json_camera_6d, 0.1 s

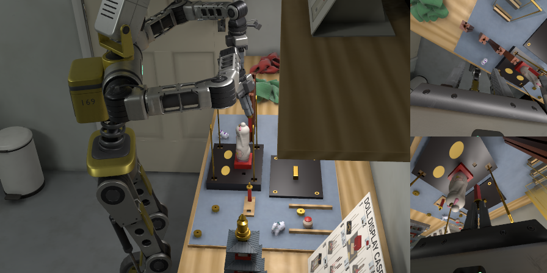R 155 -88 1904, 34 88 33, 56 -47 68, 5. L 129 -283 2066, 6 84 54, 20 52 -83, 57. Base. Camera 1186, -6 -84 -54
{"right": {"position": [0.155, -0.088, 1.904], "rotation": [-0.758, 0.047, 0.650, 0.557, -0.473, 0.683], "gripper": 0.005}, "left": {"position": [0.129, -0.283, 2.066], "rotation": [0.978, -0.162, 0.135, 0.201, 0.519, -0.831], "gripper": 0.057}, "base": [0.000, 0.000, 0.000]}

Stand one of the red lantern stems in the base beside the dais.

{"right": {"position": [0.146, -0.065, 1.932], "rotation": [-0.692, -0.003, 0.722, 0.649, -0.440, 0.620], "gripper": 0.000}, "left": {"position": [0.129, -0.283, 2.067], "rotation": [0.978, -0.161, 0.135, 0.201, 0.518, -0.831], "gripper": 0.057}, "base": [0.000, 0.000, 0.000]}
